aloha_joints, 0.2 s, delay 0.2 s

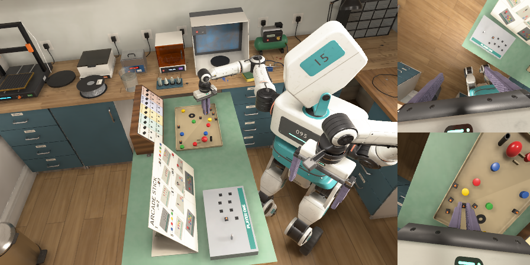R joints 91 139 -91 113 -91 89 -100, 90 -613 864, 1 -1 -100, 96 -28 1, 13. L joints 157 23 -128 76 -33 104 -141, 404 176 1224, 0 0 -100, 0 -100 0, 128. Torso joints 305. Base. Camera 924 288 1951, -45 -53 -72, -71 70 -7
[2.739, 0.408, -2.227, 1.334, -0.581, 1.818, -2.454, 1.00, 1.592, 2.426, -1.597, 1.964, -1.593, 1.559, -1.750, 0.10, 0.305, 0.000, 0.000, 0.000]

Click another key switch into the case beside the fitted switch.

[2.739, 0.410, -2.228, 1.342, -0.582, 1.813, -2.452, 1.00, 1.583, 2.335, -1.482, 2.156, -1.527, 1.657, -1.416, 0.00, 0.307, 0.000, 0.000, 0.000]
